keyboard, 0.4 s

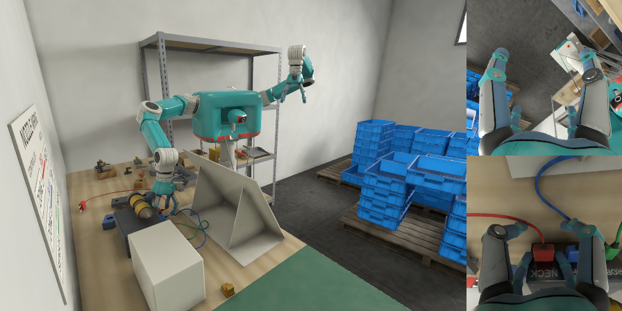R -282 465 764, -14 98 -11, -15 -13 -98, 65, tips 0 -41 123, 41 0 123, 0 37 123, -39 0 123. L 296 77 1133, 0 100 0, -87 0 -49, 126, tips 0 73 123, 73 0 123, 0 -73 123, -73 0 123. Base. Camera 510, 0 30 95, 100 1 0

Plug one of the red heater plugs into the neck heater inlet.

R> d9 r1 w6 i2 q1 l3 z11 middle 0 5 0
